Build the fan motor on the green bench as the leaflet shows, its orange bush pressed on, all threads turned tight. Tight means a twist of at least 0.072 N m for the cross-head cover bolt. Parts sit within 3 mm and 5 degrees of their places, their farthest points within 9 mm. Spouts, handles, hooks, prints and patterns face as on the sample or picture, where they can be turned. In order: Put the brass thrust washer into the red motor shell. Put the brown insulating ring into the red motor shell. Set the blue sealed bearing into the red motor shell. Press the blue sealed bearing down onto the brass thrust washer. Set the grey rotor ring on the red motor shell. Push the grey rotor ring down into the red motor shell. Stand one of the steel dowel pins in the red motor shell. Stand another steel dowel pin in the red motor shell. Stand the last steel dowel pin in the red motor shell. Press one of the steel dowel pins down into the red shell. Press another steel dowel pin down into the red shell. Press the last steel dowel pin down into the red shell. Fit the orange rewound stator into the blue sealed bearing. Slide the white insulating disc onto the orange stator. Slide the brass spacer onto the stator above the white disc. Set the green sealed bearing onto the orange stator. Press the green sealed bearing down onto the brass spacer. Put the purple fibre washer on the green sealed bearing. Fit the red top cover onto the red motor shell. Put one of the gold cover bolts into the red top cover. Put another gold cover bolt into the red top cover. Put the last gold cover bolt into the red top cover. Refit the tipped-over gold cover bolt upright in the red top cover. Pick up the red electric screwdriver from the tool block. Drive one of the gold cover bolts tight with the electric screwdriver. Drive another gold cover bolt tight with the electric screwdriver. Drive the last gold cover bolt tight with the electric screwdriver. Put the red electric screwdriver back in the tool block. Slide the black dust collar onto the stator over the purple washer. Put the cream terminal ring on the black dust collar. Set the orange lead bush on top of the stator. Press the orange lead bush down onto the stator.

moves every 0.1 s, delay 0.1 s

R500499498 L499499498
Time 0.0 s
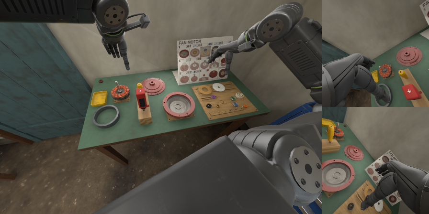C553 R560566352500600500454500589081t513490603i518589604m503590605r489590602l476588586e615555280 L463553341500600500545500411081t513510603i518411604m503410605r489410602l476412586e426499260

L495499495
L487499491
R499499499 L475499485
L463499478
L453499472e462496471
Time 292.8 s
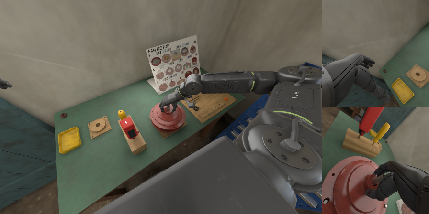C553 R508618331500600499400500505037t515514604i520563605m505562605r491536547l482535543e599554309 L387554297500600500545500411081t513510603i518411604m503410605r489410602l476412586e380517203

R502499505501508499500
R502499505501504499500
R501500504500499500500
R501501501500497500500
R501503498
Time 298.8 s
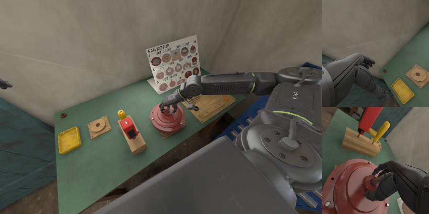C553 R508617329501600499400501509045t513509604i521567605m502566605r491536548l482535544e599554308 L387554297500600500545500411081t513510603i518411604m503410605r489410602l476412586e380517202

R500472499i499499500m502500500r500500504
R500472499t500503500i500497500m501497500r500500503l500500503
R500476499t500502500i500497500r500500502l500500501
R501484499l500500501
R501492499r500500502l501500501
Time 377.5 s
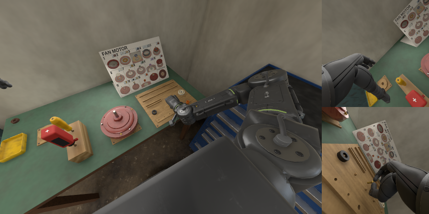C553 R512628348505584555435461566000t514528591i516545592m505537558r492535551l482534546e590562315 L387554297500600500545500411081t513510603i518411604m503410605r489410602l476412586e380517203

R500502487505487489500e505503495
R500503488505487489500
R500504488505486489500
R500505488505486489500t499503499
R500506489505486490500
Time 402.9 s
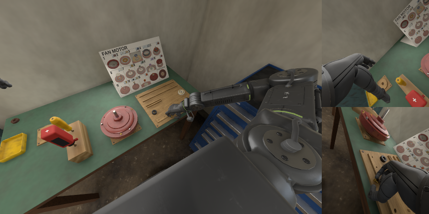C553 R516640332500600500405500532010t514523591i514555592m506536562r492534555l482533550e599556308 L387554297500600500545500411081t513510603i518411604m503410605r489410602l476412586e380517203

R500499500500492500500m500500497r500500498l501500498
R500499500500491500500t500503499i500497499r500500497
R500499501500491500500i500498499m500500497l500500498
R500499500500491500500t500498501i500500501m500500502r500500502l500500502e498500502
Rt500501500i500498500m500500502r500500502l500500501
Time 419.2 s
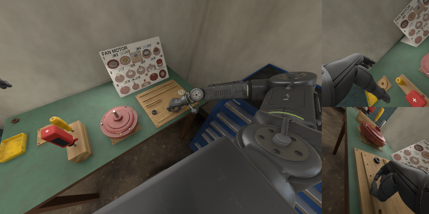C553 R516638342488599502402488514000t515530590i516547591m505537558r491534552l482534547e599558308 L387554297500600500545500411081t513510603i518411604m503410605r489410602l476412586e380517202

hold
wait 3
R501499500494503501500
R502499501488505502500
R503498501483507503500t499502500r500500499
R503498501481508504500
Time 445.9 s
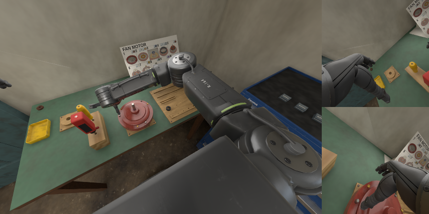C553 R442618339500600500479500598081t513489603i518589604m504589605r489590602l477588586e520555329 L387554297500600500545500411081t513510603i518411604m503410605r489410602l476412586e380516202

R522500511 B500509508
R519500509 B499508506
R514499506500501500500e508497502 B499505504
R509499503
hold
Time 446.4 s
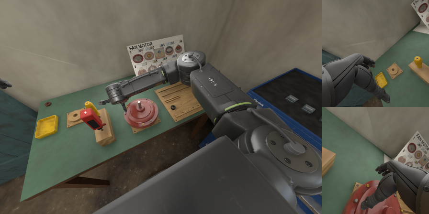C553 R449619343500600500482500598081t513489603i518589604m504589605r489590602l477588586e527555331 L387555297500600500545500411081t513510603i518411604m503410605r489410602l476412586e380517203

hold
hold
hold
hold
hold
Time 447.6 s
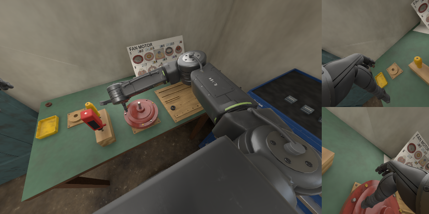C553 R449618343500600500476500597073t513497604i517582605m504584605r490585602l477584588e527553331 L387556297500600500545500411081t513510603i518411604m503410605r489410602l476412586e380517202

R502470500500478500500m500495500r500494500e516463502
R502466500500476500500e519468501
R502466499500476500500m500497500e521477501
R502467499500476500500e522485501
R501467499500476500500e523490501
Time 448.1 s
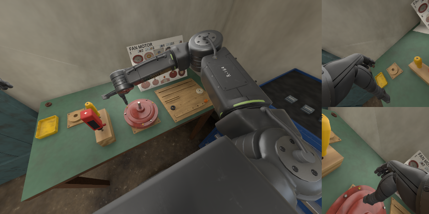C553 R449603343500600500443500582066t513500604i517579605m504579605r490580602l476580590e535540332 L387555297500600500545500411081t513510603i518411604m503410605r489410602l476412586e380517202

R501467499500475500500e520489500
R500466498500475501500
R499467496500476501500
R497467494500476500500
R495470490500476500500
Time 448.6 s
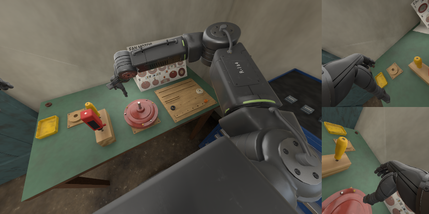C553 R448591342500600500420500560066t513500604i517579605m504579605r490580602l476580590e542535331 L387555297500600500545500411081t513510603i518411604m503410605r489410602l476412586e380517202

R492472487500476500500
R490476483500476500500
R487480479499476500500
R485485476499475500500
R484490474500475500500e486500499
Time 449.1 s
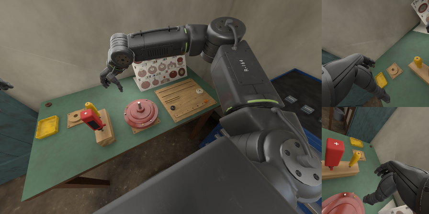C553 R443582335500600500404500529066t513500604i517579605m504579605r490580602l476580590e541533331 L387555297500600500545500411081t513510603i518411604m503410605r489410602l476412586e380517202

R483494473500475501500
R483497472500476501500
R483498472500476500500
R483499472500476500500
R483499472500476500500
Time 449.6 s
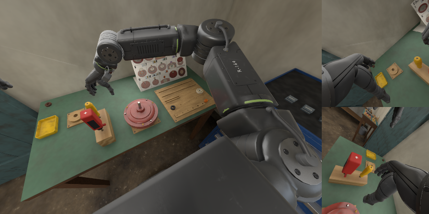C553 R436580324500600500400500494066t513500604i517579605m504579605r490580602l476580590e533535331 L387555297500600500545500411081t513510603i518411604m503410605r489410602l476412586e380517202

R484500472500476500500
R483499472500476501500
R484500473499476501500
R483499473499476501500
R484499473500478500500e472509493
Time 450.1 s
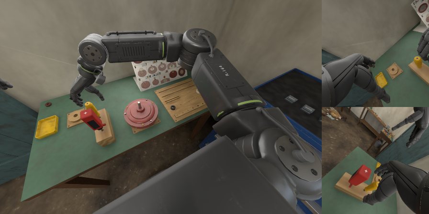C553 R428580312500600500408500461066t513500604i517579605m504579605r490580602l476580590e523540329 L387555297500600500545500411081t513510603i518411604m503410605r489410602l476412586e380517202

R485499475500485500500e474502492
R488500479500492500500
R493500486
hold
hold
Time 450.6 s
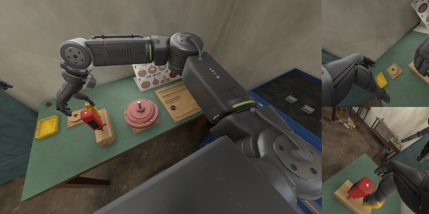C553 R423580305500600500414500449066t513500604i517579605m504579605r490580602l476580590e516540327 L387555297500600500545500411081t513510603i518411604m503410605r489410602l476412586e380517202

hold
hold
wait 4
R504507499500501500500
R506516498500502500500
R506526498500503500500
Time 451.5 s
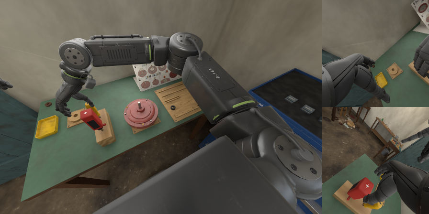C553 R423581305500600500414500449066t513500604i517579605m504579605r490580602l476580590e516541328 L387555297500600500545500411081t513510603i518411604m503410605r489410602l476412586e380517202

R505531498500504501500
R504533498
R503531499500502500500
R502527499
R502522499e500509500
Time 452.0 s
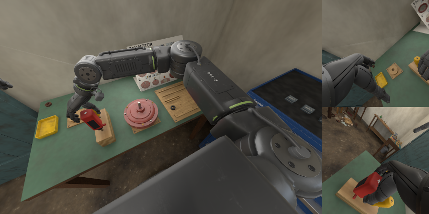C553 R425595304500600500412500453066t513500604i517579605m504579605r490580602l476580590e517548328 L387555297500600500545500411081t513510603i518411604m503410605r489410602l476412586e380517202

R502517499
R502513499
hold
R501503500
hold
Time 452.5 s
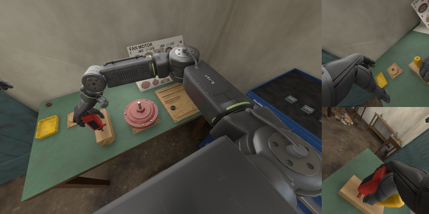C553 R425601304500600500412500453066t513500604i517579605m504579605r490580602l476580590e517550328 L387555297500600500545500411081t513510603i518411604m503410605r489410602l476412586e380517202

hold
hold
Rt500506500i500496500m500495500r500494500l500489502
hold
Rt500506500i500496500m500495500r500494500
Rt500505500i500496500m500495500r500494500l500494500
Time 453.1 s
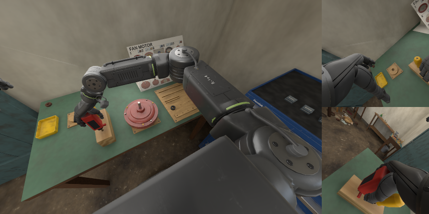C553 R425601304500600500412500453056t513506604i517575605m504574605r490573602l476569592e517550328 L387555297500600500545500411081t513510603i518411604m503410605r489410602l476412586e380517202

Rt500505500i500496500m500495500r500495500l500494500
Rt500505500i500496500m500495500r500495500l500494500
Rt500505500i500496500m500495500r500495500l500494500
Rt500504500i500496500m500495500r500495500l501494500
Rt500504500i500495500m500495500r500495500l501494500
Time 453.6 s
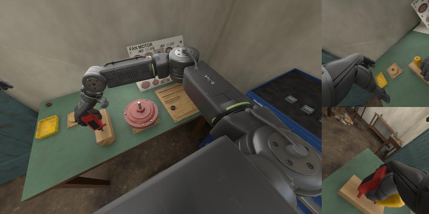C553 R425601304500600500412500453043t513513604i517569605m504566605r490566602l477560592e517550328 L387555297500600500545500411081t513510603i518411604m503410605r489410602l476412586e380517202

Rt500499500i500501500m500495500r500495500l500495500
Rt501515498i500493499m500496499r500498500l500505500
Rt502532491i500484497m500492498r500496500
Rt504543481i500477494m500488496r500494499
Rt504541482
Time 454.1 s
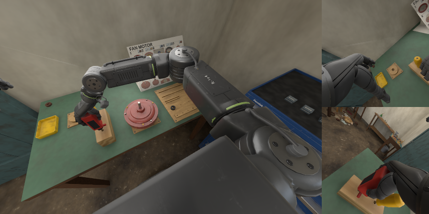C553 R425601304500600500412500453036t513517604i518565605m503565605r489564602l477564592e517550328 L387555297500600500545500411081t513510603i518411604m503410605r489410602l476412586e380517202

Rt504542480i499476493m500484495r501493498l500497500
hold
hold
hold
hold
Ri501482496l500502500
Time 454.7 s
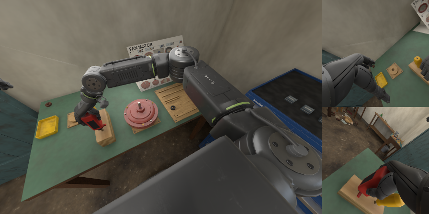C553 R425601304501600500412500453036t514517604i517566605m503565605r490564602l477561592e517550328 L387555297500600500545500411081t513510603i518411604m503410605r489410602l476412586e380517202

hold
hold
Ri500481496
hold
Ri499484497
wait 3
R501490499
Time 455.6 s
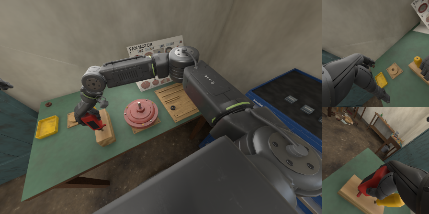C553 R425601304501600500412501453036t515517604i516566605m503565605r490564602l477562592e517550328 L387555297500600500545500411081t513510603i518411604m503410605r489410602l476412586e380517202

R501479499
R501463499
R502450501500501501500
R508447508500502501500e509474501
R514452520500505501500e516476503
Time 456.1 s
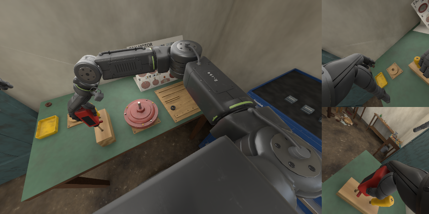C553 R425587305501600500411501454036t515517604i516566605m503565605r490564602l477562592e518543328 L387555297500600500545500411081t513510603i518411604m503410605r489410602l476412586e380517202

R523467535500509501500e527483506
R531481548500513501500
R536492555500516500500
R537497557500517500500
R534499553500516500500
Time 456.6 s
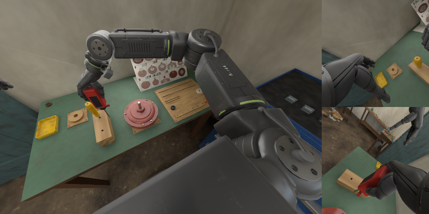C553 R436579324500600500405500470036t515518604i516566605m503565605r490564602l477562592e532540331 L387555297500600500545500411081t513510603i518411604m503410605r489410602l476412586e380517202

R531501548501514500500e529501503
R526503540501512500500e522502502
R522505533500510500500e518502501
R516508523
R511509515
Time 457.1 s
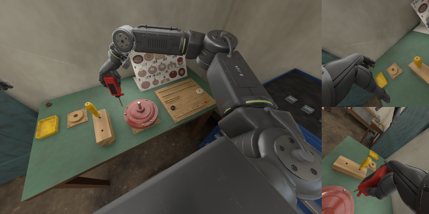C553 R446581340499600499401499486036t515518604i516566605m503565605r490564602l477562592e542541332 L387555297500600500545500411081t513510603i518411604m503410605r489410602l476412586e380517202

R507507508
hold
R502500500501500500500
hold
hold
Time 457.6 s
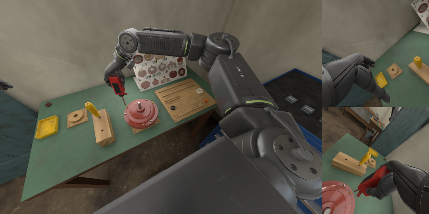C553 R448583342500600500401500487036t515518604i516566605m503565605r490564602l477562592e544542332 L387555297500600500545500411081t513510603i518411604m503410605r489410602l476412586e380517202

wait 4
R503500497
R505501495
R506502495
R504502496
hold
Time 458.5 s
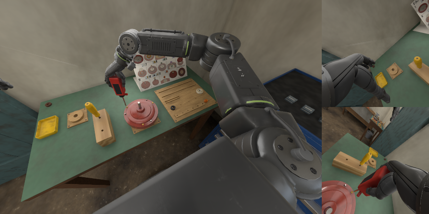C553 R449584341500600500401500487036t515518604i516566605m503565605r490564602l477562592e545542332 L387555297500600500545500411081t513510603i518411604m503410605r489410602l476412586e380517202

R501501499
R501502499
R501502499
R502503499
R502504499
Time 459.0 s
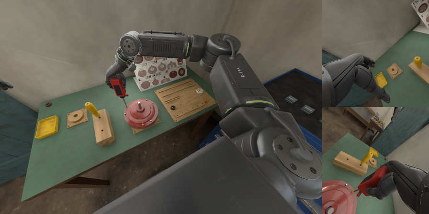C553 R449585341500600500401500487036t515518604i516566605m503565605r490564602l477562592e545543332 L387555297500600500545500411081t513510603i518411604m503410605r489410602l476412586e380517202

hold
hold
hold
hold
R500502500
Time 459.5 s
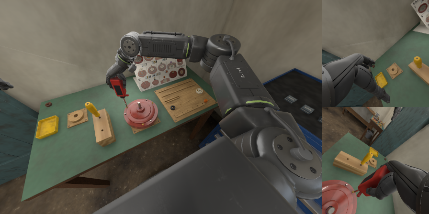C553 R449585342500600500401500487036t515517604i516566605m503565605r490563601l477562592e545543333 L387555297500600500545500411081t513510603i518411604m503410605r489410602l476412586e380517203

hold
R500502499
R501502498
R502502498
R503502499
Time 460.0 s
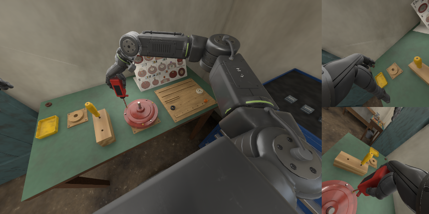C553 R449585341500600500401500487036t516517604i516566605m503565605r490564601l477562592e545543333 L387555297500600500545500411081t513510603i518411604m503410605r489410602l476412586e380517203

R503502500
R503502501
R503502501
R503502501
R502502501
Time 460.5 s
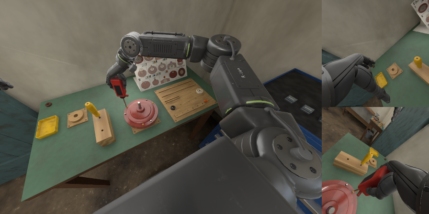C553 R449585342499600500401499487036t516518604i516566605m503565605r490564601l477562592e546544333 L387555297500600500545500411081t513510603i518411604m503410605r489410602l476412586e380517202

R501501501
R500501501
R499501500
hold
R499501498
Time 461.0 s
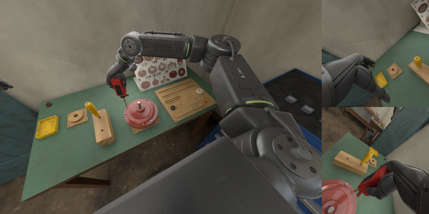C553 R449585342500600500401500487036t516518604i516566605m503565605r490563601l477562592e545543333 L387555297500600500545500411081t513510603i518411604m503410605r489410602l476412586e380517202

hold
R500501497
hold
R502501498
hold
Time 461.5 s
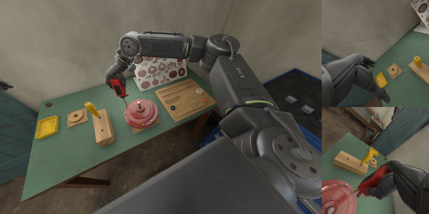C553 R449585341500600500401500487036t515517604i516566605m503565605r490563601l477562592e545543333 L387555297500600500545500411081t513510603i518411604m503410605r489410602l476412586e380517202

R502502500
R501503500
hold
hold
R500502500
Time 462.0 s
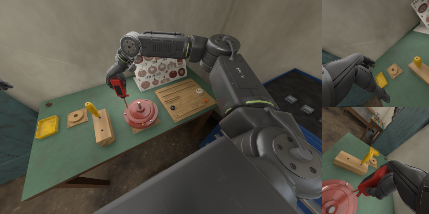C553 R449586342500600500401500487036t516517604i516566605m503565605r490563601l477562592e545543333 L387555297500600500545500411081t513510603i518411604m503410605r489410602l476412586e380517203

R499501500
R499501499
R499501497
R501501497
R503501497
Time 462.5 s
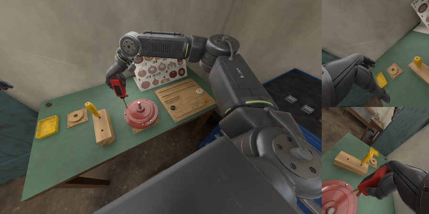C553 R449586341500600500401500487036t516518604i516566605m503565605r490563601l477562592e544543333 L387555297500600500545500411081t513510603i518411604m503410605r489410602l476412586e380517202

R504501498
R505501500
R505501501500500500500
R504501502
R503501503
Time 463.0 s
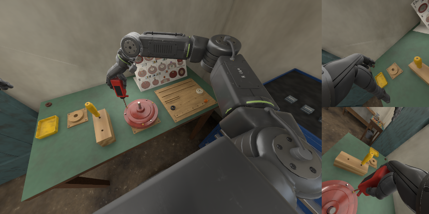C553 R450586341499600500401499487036t516518604i516567605m503565605r490563601l477562592e546544333 L387555297500600500545500411081t513510603i518411604m503410605r489410602l476412586e380517202

R501500503
R500499503
R498499502
R497499501
R497499499
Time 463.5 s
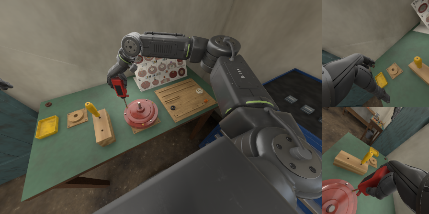C553 R450586342500600500401500487036t516518604i516567605m503565605r490563601l477562592e545544333 L387555297500600500545500411081t513510603i518411604m503410605r489410602l476412586e380517202

R498499497
R498499496
R500499496
R501499496
R503499497
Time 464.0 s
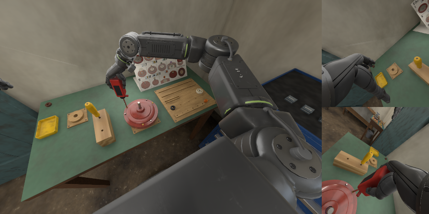C553 R449586341501600500401501487036t516518604i516566605m503565605r490563601l477562592e544544332 L387555297500600500545500411081t513510603i518411604m503410605r489410602l476412586e380517202

R503499499
R503500500
hold
R502501500
hold
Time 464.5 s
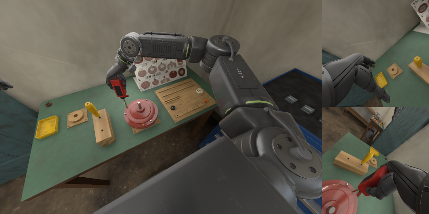C553 R449586341500600500401500487036t516518604i516567605m503565605r490563601l477562592e545544333 L387555297500600500545500411081t513510603i518411604m503410605r489410602l476412586e380517202

hold
R501502500
R501503500
hold
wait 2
R500504500
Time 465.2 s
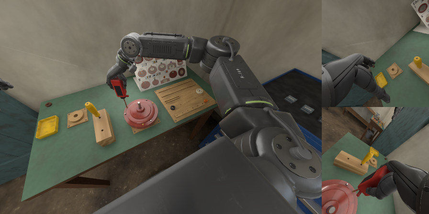C553 R449586342500600500401500487036t516518604i516566605m503565605r490563601l477562592e545544333 L387555297500600500545500411081t513510603i518411604m503410605r489410602l476412586e380517203

hold
hold
hold
hold
hold
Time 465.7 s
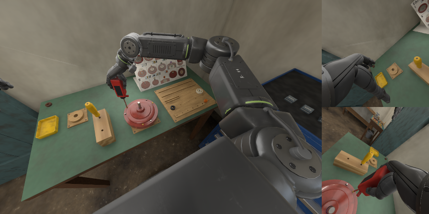C553 R449586342500600500401500487036t516518604i516566605m503565605r490563601l477562592e545544333 L387555297500600500545500411081t513510603i518411604m503410605r489410602l476412586e380517203

hold
hold
Re499499500
R501504499
hold
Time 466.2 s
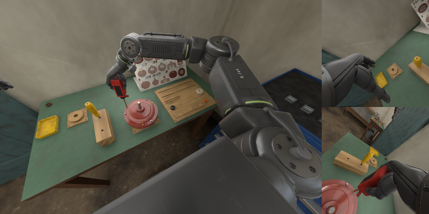C553 R449586342500600500401500487036t516518604i516566605m503565605r490563601l477562592e545544333 L387555297500600500545500411081t513510603i518411604m503410605r489410602l476412586e380517203

hold
hold
hold
hold
hold
